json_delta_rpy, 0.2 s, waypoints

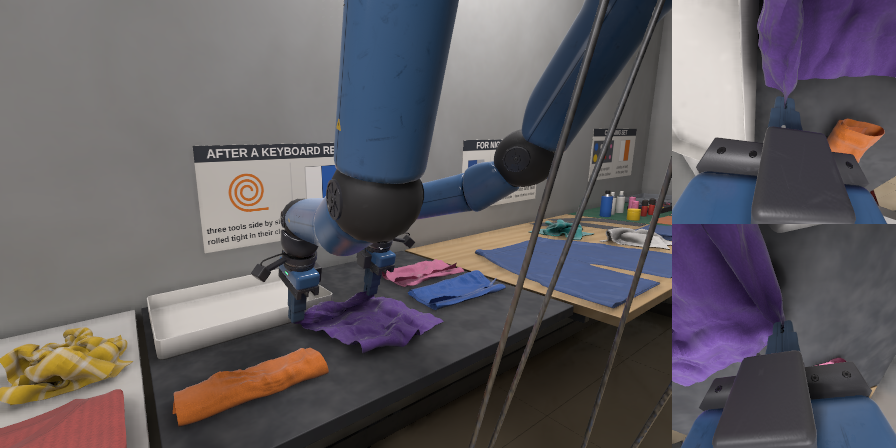R 579 -95 38, 25 0 -97, 97 -1 25, 3. L 531 139 52, 24 0 -97, -97 1 -24, 3. Base. Camera -125 424 388, 84 -50 -20, -52 -85 -4

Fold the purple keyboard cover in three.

{"right": {"position": {"x": -0.1, "y": 0.1, "z": 0.1}, "rotation": {"roll": 0.0, "pitch": -0.1, "yaw": 0.0}, "grip": 0.04}, "left": {"position": {"x": 0.8, "y": 0.1, "z": 0.6}, "grip": 0.04}}
